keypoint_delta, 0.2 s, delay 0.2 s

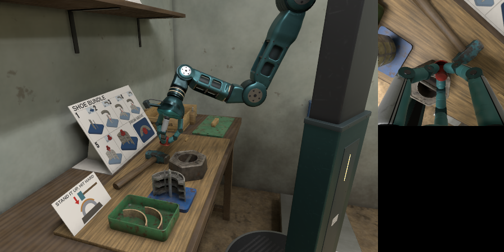R -94 355 825, -25 97 -4, 21 9 97, 13, tips 0 -13 151, 12 7 152, -16 9 152. Base. Camera 501, -1 35 94, 100 2 0

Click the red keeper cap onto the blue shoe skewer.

R498482420536507491516504502t500524485i469482476m532481475 B500500500
